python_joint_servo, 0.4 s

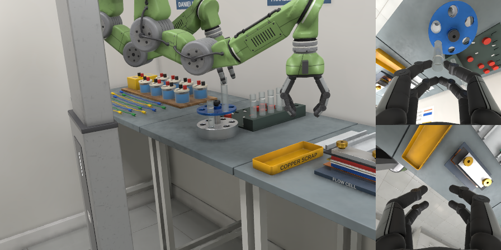R joints 52 -9 64 64 105 164 91, 338 -527 206, 0 0 -100, 79 -61 0, 42, tips 19 -28 146, 18 29 146, -18 29 147, -18 -29 147. L joints -45 -28 66 86 119 143 50, 369 -63 223, 23 -11 -97, 45 89 1, 18, tips 18 16 147, 18 -18 146, -18 -5 143, -18 7 143. Torso joints 845. Base. Camera -345 -1391 508, 36 89 -29, 91 -40 -8
right.servo_j([0.906, -0.160, 1.110, 1.110, 1.839, 2.866, 1.587])
right.gripper.move(0.042)
right.move_thumb(0.019, -0.028, 0.146)
right.move_index(0.018, 0.029, 0.146)
right.move_middle(-0.018, 0.029, 0.147)
right.move_ring(-0.018, -0.029, 0.147)
left.servo_j([-0.789, -0.490, 1.155, 1.509, 2.073, 2.487, 0.877])
left.gripper.move(0.018)
left.move_thumb(0.018, 0.016, 0.147)
left.move_index(0.018, -0.018, 0.146)
left.move_middle(-0.018, -0.005, 0.143)
left.move_ring(-0.018, 0.007, 0.143)
torso.move(0.845)
base.move(0.000, 0.000, 0.000)

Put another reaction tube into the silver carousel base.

right.move_index(0.018, 0.030, 0.147)
right.move_middle(-0.018, 0.030, 0.147)
left.servo_j([-0.787, -0.467, 1.070, 1.538, 2.127, 2.419, 0.930])
left.gripper.move(0.003)
left.move_thumb(0.018, 0.004, 0.142)
left.move_index(0.018, 0.000, 0.140)
left.move_middle(-0.018, 0.002, 0.140)
left.move_ring(-0.018, 0.000, 0.140)
